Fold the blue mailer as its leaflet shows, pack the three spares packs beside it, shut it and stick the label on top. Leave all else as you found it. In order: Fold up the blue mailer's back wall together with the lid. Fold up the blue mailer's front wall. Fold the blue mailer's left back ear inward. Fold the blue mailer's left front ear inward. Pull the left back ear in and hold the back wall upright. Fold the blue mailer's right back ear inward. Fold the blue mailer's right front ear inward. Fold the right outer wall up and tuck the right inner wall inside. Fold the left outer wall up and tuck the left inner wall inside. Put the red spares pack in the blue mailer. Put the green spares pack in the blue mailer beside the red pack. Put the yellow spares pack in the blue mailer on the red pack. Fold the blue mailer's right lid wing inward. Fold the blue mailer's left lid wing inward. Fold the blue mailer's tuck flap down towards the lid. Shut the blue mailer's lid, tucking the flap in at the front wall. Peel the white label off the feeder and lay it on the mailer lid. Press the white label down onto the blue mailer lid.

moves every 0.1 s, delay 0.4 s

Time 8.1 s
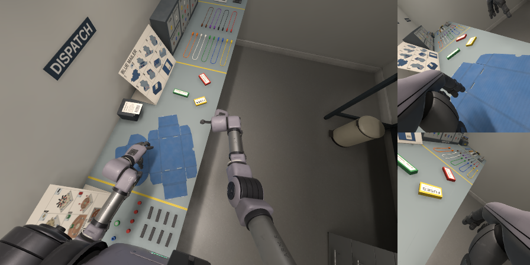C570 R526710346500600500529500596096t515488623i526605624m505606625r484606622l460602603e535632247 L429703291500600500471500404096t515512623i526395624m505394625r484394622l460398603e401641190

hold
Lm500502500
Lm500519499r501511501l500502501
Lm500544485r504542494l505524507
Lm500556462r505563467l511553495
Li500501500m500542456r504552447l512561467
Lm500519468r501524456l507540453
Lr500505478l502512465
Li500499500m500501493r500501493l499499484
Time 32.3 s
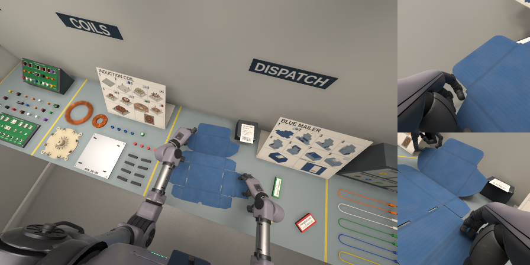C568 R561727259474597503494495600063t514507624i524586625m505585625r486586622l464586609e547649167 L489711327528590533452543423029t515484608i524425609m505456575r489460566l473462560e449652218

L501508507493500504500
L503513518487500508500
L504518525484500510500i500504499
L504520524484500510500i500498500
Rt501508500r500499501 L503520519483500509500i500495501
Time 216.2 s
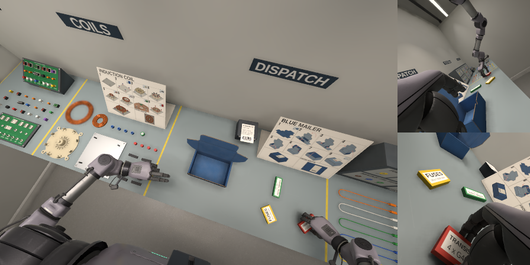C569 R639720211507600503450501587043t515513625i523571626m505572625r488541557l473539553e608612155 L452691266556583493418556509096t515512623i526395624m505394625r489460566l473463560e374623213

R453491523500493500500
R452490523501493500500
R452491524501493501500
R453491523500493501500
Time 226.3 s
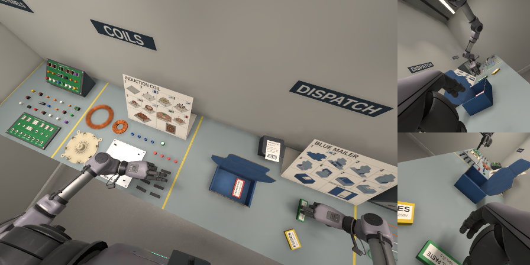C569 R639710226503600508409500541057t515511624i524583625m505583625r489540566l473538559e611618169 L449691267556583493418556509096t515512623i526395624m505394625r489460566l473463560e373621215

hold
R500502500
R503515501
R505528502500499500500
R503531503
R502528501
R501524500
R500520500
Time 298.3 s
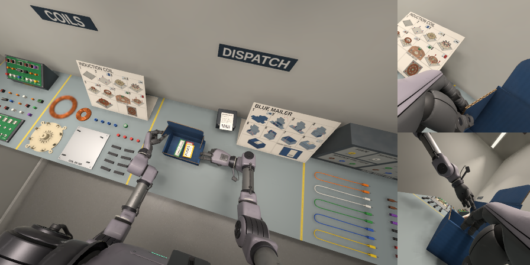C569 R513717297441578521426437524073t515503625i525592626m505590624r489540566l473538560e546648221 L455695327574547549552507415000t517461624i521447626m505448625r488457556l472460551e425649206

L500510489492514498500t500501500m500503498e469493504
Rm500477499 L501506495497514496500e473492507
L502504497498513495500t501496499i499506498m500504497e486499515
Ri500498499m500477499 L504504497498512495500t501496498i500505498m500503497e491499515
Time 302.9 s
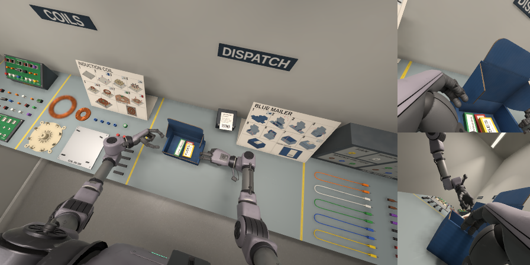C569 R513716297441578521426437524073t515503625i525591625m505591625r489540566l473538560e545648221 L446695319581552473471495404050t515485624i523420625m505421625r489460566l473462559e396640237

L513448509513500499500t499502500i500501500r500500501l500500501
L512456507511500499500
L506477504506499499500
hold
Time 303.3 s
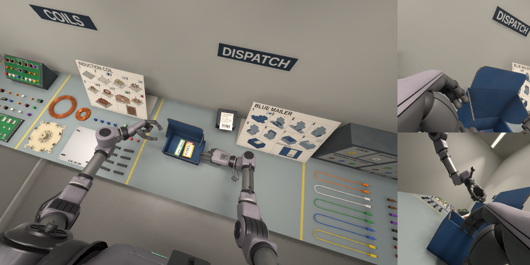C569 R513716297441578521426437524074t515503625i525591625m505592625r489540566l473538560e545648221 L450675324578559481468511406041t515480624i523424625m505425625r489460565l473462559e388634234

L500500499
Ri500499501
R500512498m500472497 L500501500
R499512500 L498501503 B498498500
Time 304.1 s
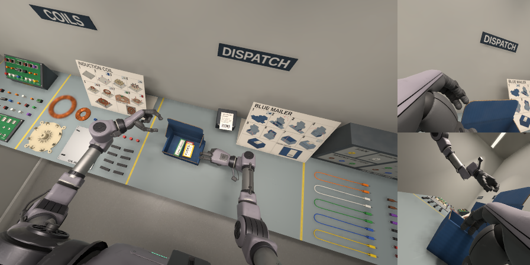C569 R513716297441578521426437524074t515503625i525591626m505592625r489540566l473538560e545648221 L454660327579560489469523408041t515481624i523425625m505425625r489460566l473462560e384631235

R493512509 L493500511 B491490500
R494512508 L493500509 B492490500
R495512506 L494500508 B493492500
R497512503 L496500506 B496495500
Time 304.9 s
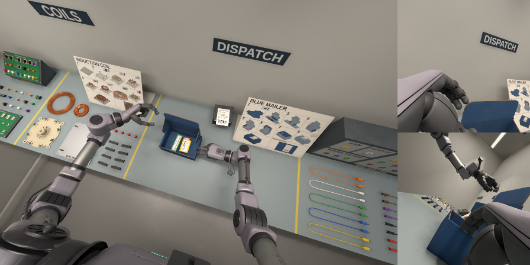C569 R504716300441578521426437524074t515503625i525591626m505592625r489540566l473538560e540645226 L445660329579560489469523408041t515481624i523425625m505425625r489460566l473462560e381632236

R501506498498500498500 L499499499
R502511497497501496500 L499498500t500499500i500502500m500502500
R503513496496501494500 L506498510494501502500i500501500m500501500
Ri500501500m500476497 L514500520487501504500t501492499i500504499m500504499r500500499l500500498
L517501525485500505500t500498500i500502500m500503500r500501500l500500499
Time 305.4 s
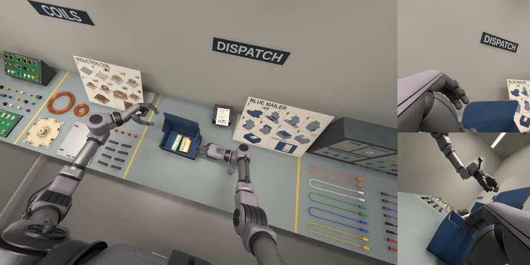C569 R507717301440577521426436524072t515503625i524590625m505589626r489540566l473538560e544646227 L448661330579560489469523408041t515481624i523425625m505425625r489460566l473462560e385633237

R502513496 L517503521486500505500t500497500i500502500m500502500r500501500
L518507511491500504500t500491499i500506500m500505499r500500498l500500499
Rm500474496 L519512500496500502500t500500501i500501500m500500501r500499500l500500501
L519515493m500499500
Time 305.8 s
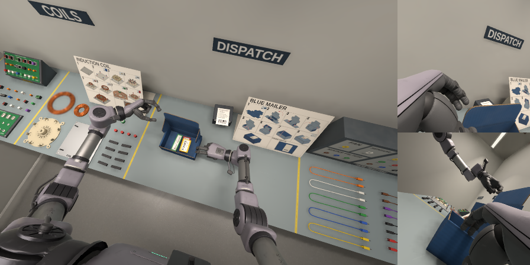C569 R508717301441578520426437524073t515503625i525591625m505591626r489540566l473538560e544646226 L452661337576561479468508406033t515476624i523428625m505428625r489460566l473462559e391634247

Ri500499500 L518514493t500505501
L510509496m500499500r500500501
L504504498
hold
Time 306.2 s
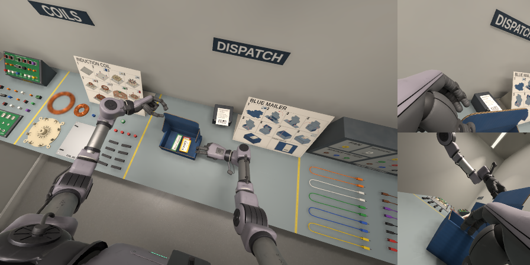C569 R508717301441578521426437524074t515503625i525591625m505591625r489540566l473538560e544646227 L460665339574561474468499405030t515475625i523430625m505430625r489460565l473462559e398638251

Ri500498500 Lt500497500i500501500m500502500
Lt500494500i500504500m500505500
Lt500494500m500505500
R502512496497501495500 Lt500494500i500504500m500505500
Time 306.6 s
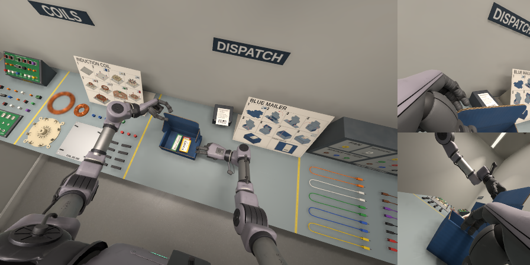C569 R508717301441578521426437524073t515503625i525591625m505591625r489540566l473538560e544646227 L463667338574562474468499405033t515477625i523429625m505429625r489460566l473462560e400639250

Lt500495500i500504500m500505500
Lt500495500i500504500m500505500
Lt500495500i500504500m500505500
Lt500495500i500504500m500505500
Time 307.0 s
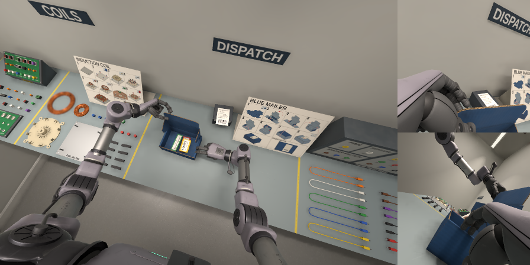C569 R508717301441578521426437524073t515503625i525591625m505591625r489540566l473538560e544646226 L463667338574562474468499405023t515471625i522433625m505434625r489460566l473462560e400639250

Lt500495500i500504500m500505500
Lt500495500i500505500m500505500
Lt500494500i500505500m500505500
Lt500495500i500505500m500506500
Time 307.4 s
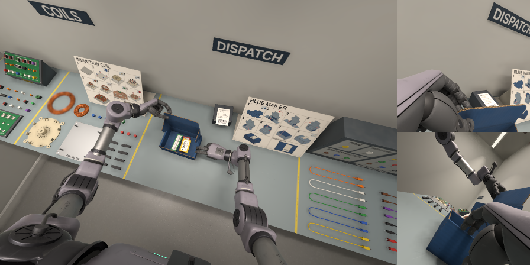C569 R508717301441578521426438524073t515503625i525591625m505591625r489540566l473538560e544646226 L463667338574562474468499405010t515464625i522438625m505441625r489460566l473462560e400639250

Lt500498500i500505500m500503500
Ri500498501 Lt500499499i500505500m500500499
L500501499t500497499m500503499
Lt501488496i500503498m500506497r500500499l500500499
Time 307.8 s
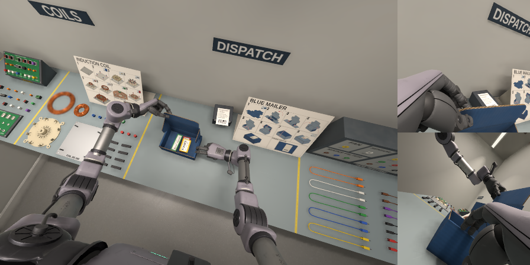C569 R508717301441578521426438524073t515503625i525591625m505591625r489540566l473538560e544646226 L463667338574562474468499405001t515460625i521444625m505445626r489460566l473462560e400639250

Lt502480493i500506497m500510496r500500497l500500497
Lt503474490i499509496m500512494
Ri500497500 Lt503476490r500500497
L500501499i499510496r500500497l500500498
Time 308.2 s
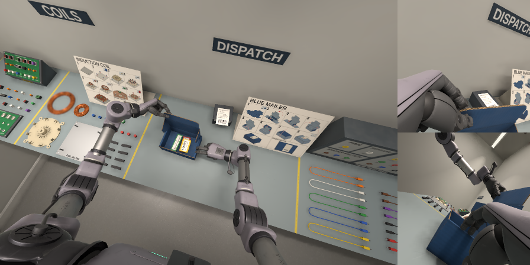C569 R508717301441578521426438524073t515503625i525591626m505591625r489540566l473538560e544646226 L463667338574562474468499405000t515461625i521446626m505446626r489460566l473462559e400639250

L501501499t503478490l500500498
Ri500498500m500473497 Lr500500497l500500498
Lr500500497l500500498
hold
Lr500499497l500499498
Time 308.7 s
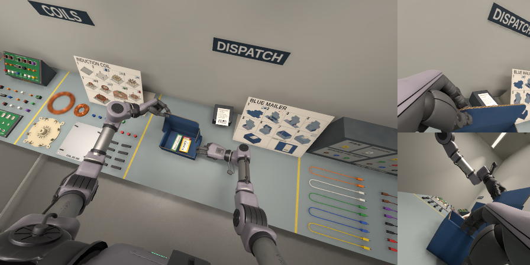C569 R508717301441578521426438524073t515503625i524591626m505591625r489540566l473538560e544646226 L463667338574562474468499405000t515458625i521446625m505446626r489460561l473462555e400639250

Ri500498500 L501501499504500499500
L501502501511500496500
L500503502516500494500r500499499l500499498
L500503502517500494500
L501504503518500494500
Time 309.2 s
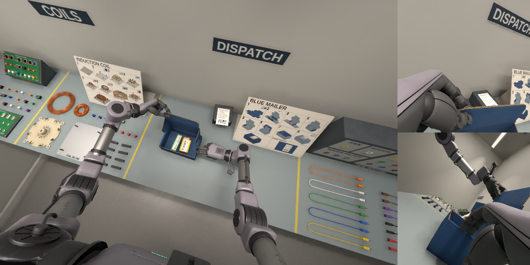C569 R508717301441578521426438524073t515503625i524591625m505591625r489540566l473538560e544646226 L463667338575562476468502405000t515459625i521446625m505446626r488459557l473462553e400639250

L501506504518500494500t501479491i499513494r500499499l500499500
L501508506517499494500
L502510506517499494500
L503515509517500495500t499481492i499517493m500509495
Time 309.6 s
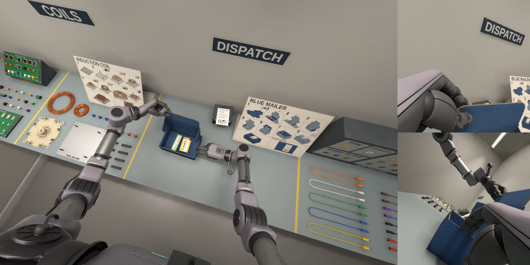C569 R508717301441578521426438524073t515503625i525591625m505591625r489540566l473538560e544646226 L463668340579560488468524408000t516458624i521444626m505448626r488458556l472461551e403642246

Ri500497500 L504522513516500496500t497483493i498519493
L505522512512499497500t495485494i499517494m500510495
L502517504t497484493m500512494
hold
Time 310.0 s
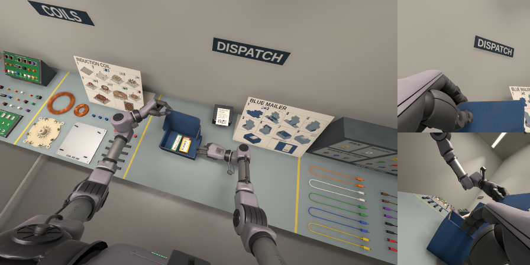C569 R508717301441578521426438524073t515503625i524591625m505591625r489540566l473538560e544646226 L464669343585553503472549418000t519455623i522440626m505448625r488457555l472460551e411645247

Ri500498500m500473496
L500508496499500501500
hold
hold
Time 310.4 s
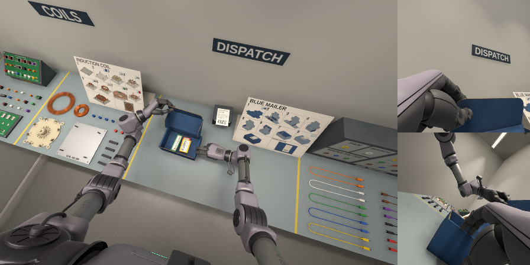C569 R508717301441578521426437524073t515503625i524590625m505591625r489540566l473538560e544646226 L466673349587548511475562426000t520451623i522438627m505444627r488457555l472460551e417646251

L500512496503499499500t498482491i498519493m500516491
L500516497508499498500
L500518498510500497500m500517491
L500517498509500497500m500518490
Ri500499501 L500512498505500499500
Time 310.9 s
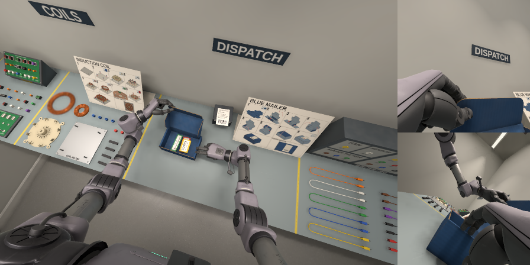C569 R508717301441578521426437524073t515503625i524590625m505591625r489540566l473538560e544646226 L466673349587547512476565428000t520451623i522438627m505444627r488457555l472460551e418646252

hold
Rm500473497
L499506496
L499505496t499485493i499513496m500515493
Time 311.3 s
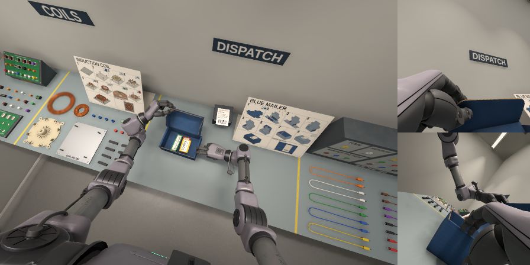C569 R508717301441578521426438524073t515503625i524590625m505591625r489540566l473538560e544646226 L467677350589541519479575437000t520452623i522439627m505443627r488457555l472460551e423645257

Rm500473497 L499501494494500502500t500495498i500505499m500505498
L498495493490500503500t500501500i500499500m500499500
Ri500498500 L498491492488500504500
L499489493488500504500t499500500i500501500m500501500
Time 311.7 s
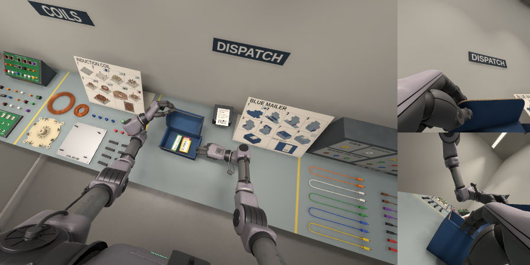C569 R508717301441578521426438524073t515503625i524591626m505591625r489540566l473538560e544646226 L467677350589541519479575438000t520452623i522439627m505443627r488457555l472460551e423645257

L499489494490501503500m500501500
L499490494491501503500t500501500i500500499m500498500
Ri500499500 L498493494493500502500t500505499i500495499m500495499r500501501l500500501
L498495494494499502500t498514499i501492498m500493498r500501505l500501504
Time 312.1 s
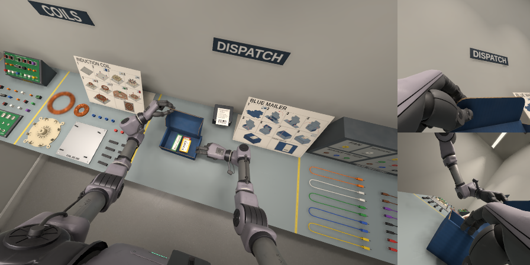C569 R508717301441578521426438524073t515503625i524591626m505591625r489540566l473538560e544646226 L466674347587548512475564427000t520454623i522437627m505442627r488457555l472460551e417646250

Ri500498499 L498496494494500502500t496520500i501491499m500492499r500502507l501502505
L497496494494501502500t496518501i501492499m500492499r500502508l501502506
L490492496495502502500t498510501i500496500r500501505
Ri500499500m500473496 L482486497496504504500t499501500i500502500m500500499r500501504l500501503
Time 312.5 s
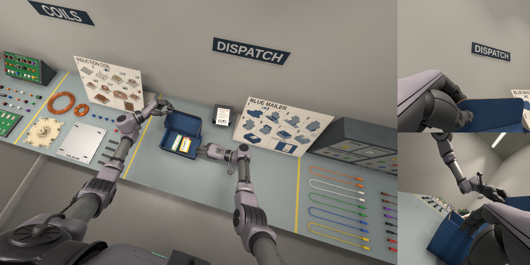C569 R508717301441578521426438524073t515503625i524591626m505591625r489540566l473538560e544646226 L465671345585552507473555421005t519457623i522435626m505439627r488457556l472460552e412645247

R501512497 L473480498498507506500t500498500i500505500
Ri500500501m500472496 L470478498501510507500i499505500m500502500l500500501
L482483494504512506500
L497490489507515506500
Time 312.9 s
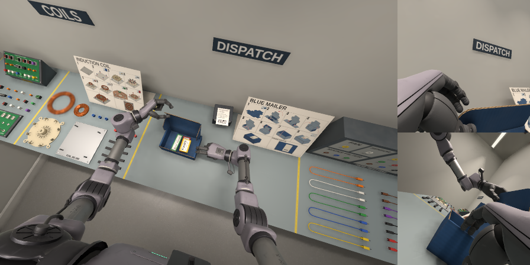C569 R508717301441578521426438524073t515503625i524590625m505592625r489540566l473538560e544646226 L462668343583555501470548417033t515476624i523427625m505430626r489460564l473462558e405643246

L506496485509516507500
L507496485509515507500
L506496485509516507500
L507496485509516507500
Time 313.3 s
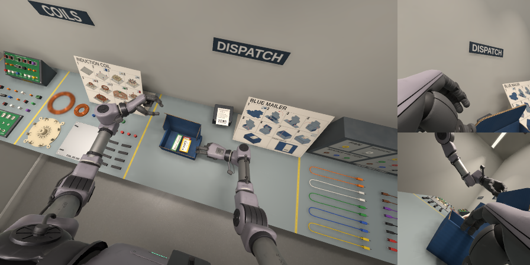C569 R508717301441578521426437524073t515503625i524590625m505591625r489540566l473538560e544646227 L453660341577563491453546425027t515474624i522432625m505432625r489460566l473462559e397637251

Ri500501500 L507496485509516507500
L507496485509516506500
L508497487509516506500
L509499489509515507500
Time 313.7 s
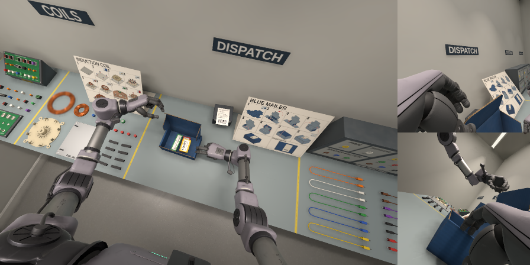C569 R508717301441578521426438524073t515503625i524590625m505591625r489540566l473538560e544646227 L455659334567573483432549445027t515474624i522432625m505432625r489460566l473462559e397636254

L511500492509515507500
L512502495509516507500
L514505499509516507500
L515507502509516507500
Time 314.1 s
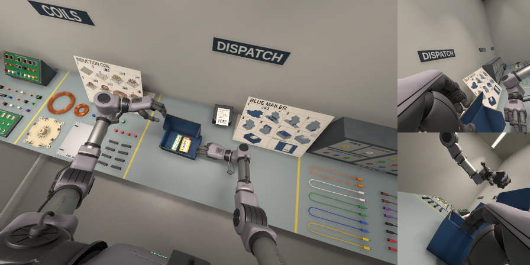C569 R508717301441578521426438524073t515503625i524590625m505591625r489540566l473538560e544646227 L458658328555581480418548469027t515474624i522432625m505433625r489460566l473462559e399635257

L517508504509516507500
L517508505509515507500
L517509505509515507500
L515508505508514506500
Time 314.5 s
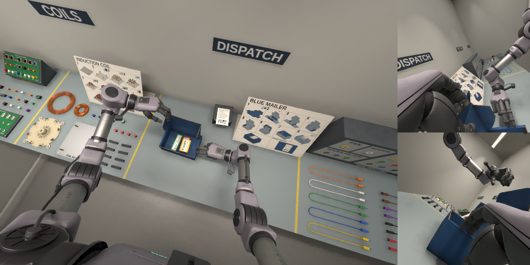C569 R508717301441578521426438524073t515503625i524591625m505591625r489540566l473538560e544646227 L463659327541589481409541496027t515474624i522432625m505433625r489460566l473462559e407636264

L510505503505509504500
L503502501502503502500
L500501499
hold
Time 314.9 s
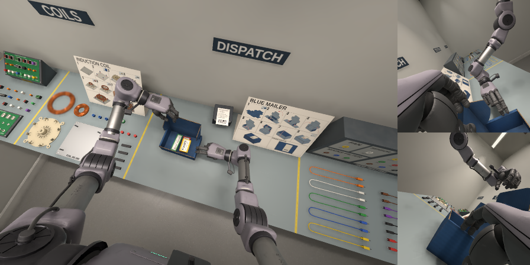C569 R508717301441578521426438524073t515503625i524591625m505591625r489540566l473538560e544646227 L469663329528595485407530522027t515474624i522432625m505433625r489460566l473462559e418635271

L500502498
L498513493
L496524487
L496525490501500499500
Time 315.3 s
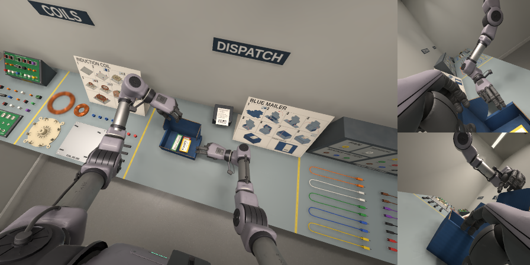C569 R508717301441578521426438524073t515503625i524591625m505591625r489540566l473538560e544646227 L471664330524596487408527528027t515474624i522432625m505433625r489460566l473462559e419635272

L498519495
L497513490499500500500
L494512479498501501500
L492513476500500500500
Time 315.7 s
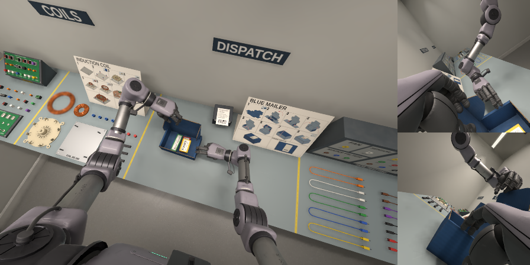C569 R508717301441578521426438524073t515503625i524591625m505591625r489540566l473538560e544646227 L470670327525596487408527527027t515474624i522432625m505433625r489460566l473462559e418638268

L493517478503498499500
L495523483507497498500
L497527488509497497500
L498529494509497497500
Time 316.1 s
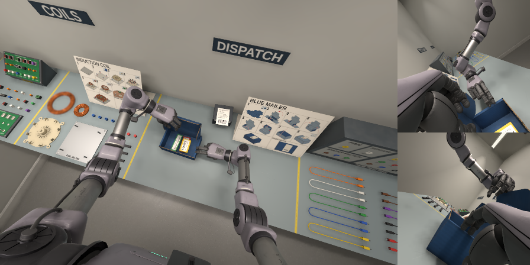C569 R508717301441578521426437524073t515503625i524591625m505591625r489540566l473538560e544646227 L468676320525596488408528528027t515474624i522432625m505433625r489460566l473462559e415640262

L500530499510497497500
L502529504511496497500l500501501
L504527508511496496500
L505526512512496496500
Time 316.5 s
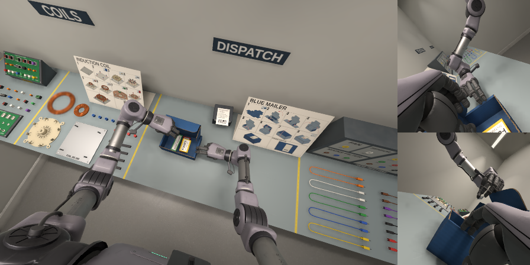C569 R508717301441578521426437524073t515503625i524591625m505591625r489540566l473538560e544646227 L466686316529596500408527528027t515474624i522432625m505433625r489460566l473462559e410643251

L506523514512496496500r500499501
L504514509507497498500
hold
hold
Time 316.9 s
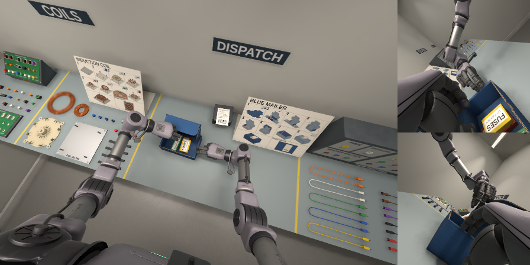C569 R508717301441578521426438524073t515503625i524591625m505591625r489540566l473538560e544646227 L468696319533593516408527528027t516474624i522432625m505433625r489460566l473463560e412645247

hold
L501504503502499499500r500500499
L502504504l500499500
L498490492495502501500r500501499
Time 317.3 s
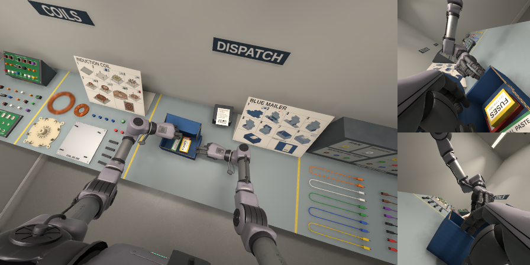C569 R508717301441578521426438524073t515503625i524591625m505591625r489540566l473538560e544646227 L469701323534590525408527528027t516474624i522432625m505433625r489459567l473463560e414646247

Rm500472496 L493471480487504504500
L491460477483505505500l500500501
L493458482482505505500t499502500i500498500m500497500
L496453489483505505500t499506500i501494500m500494500
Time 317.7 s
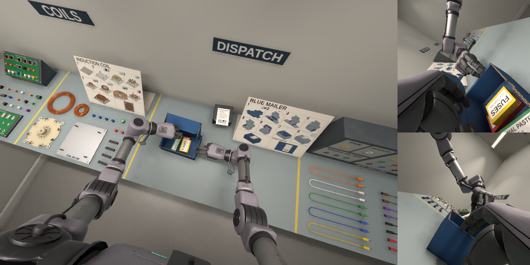C569 R508717301441578521426438524073t515503625i525591625m505591625r489540566l473538560e544646227 L469700323535590525408528528027t516474624i522432625m505433625r489459566l473462559e414646247

L498451495485504504500t500509500i501491500m500491500
L500453500490502503500t500511500i501489500m500490500l500500499
L501461504494498503500t500511500i501489500m500489500
L504476511494492505500t500512500i501489500m500489500
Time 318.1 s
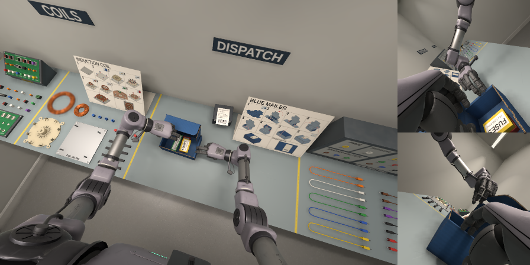C569 R508717301441578521426437524073t515503625i525591625m505591625r489540566l473538560e544646227 L466685315529596503408527527029t515475624i522431625m505431625r489460566l473462560e408643250

L507491518493488508500t500512500i501489500m500489500
L509499520493487509500t500508500
L508501521493486509500
L507501522492485510500i500499500
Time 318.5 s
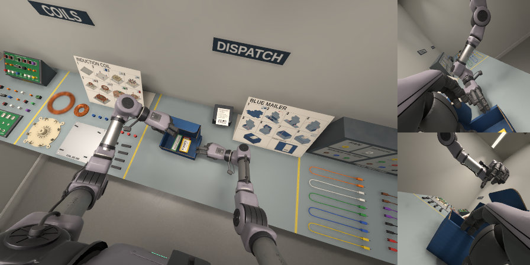C569 R508717301441578521426437524073t515503625i525591625m505591625r489540566l473538560e544646227 L466667315524597491406525523054t515487624i524418625m505419625r489460566l473462559e408640257

L508501521492486509500
L508501521493486509500
L508502521493486510500
L507501521493486510500
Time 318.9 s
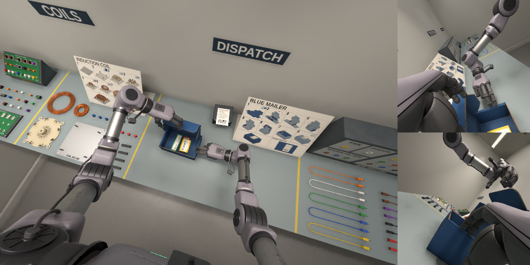C569 R508717301441578521426438524073t515503625i525591625m505591625r489540566l473538560e544646227 L469666325512598483401512498072t515497624i524409625m505410625r489460566l473462559e414638264

L507501520493487509500
Ri500499501 L504501512496492505500
L502501503499497502500
Ri500499500 L500501499
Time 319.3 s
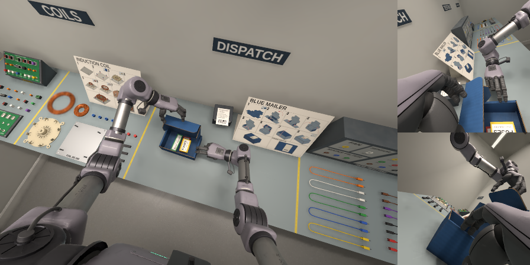C569 R508717301441578521426438524073t515503625i525591625m505591625r489540566l473538560e544646227 L472667333504597474402498480073t515497624i525409625m505410625r489460566l473462559e421636272

hold
L500501499500499500500
L500506500497494504500
L500511500494489507500
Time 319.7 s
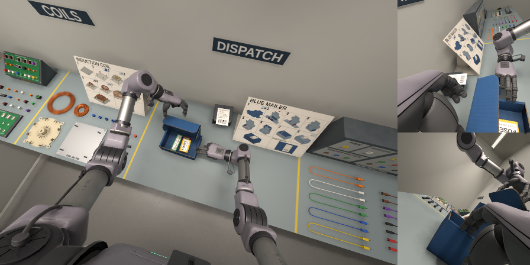C569 R508717301441578521426438524073t515503625i524591626m505591625r489540566l473538560e544646227 L473667337500595469405491470073t515497624i525409625m505410625r489460566l473462559e424634275

L501514501493487509500
L500515500494487508500
L500517497497491503500
L498520493501497496500
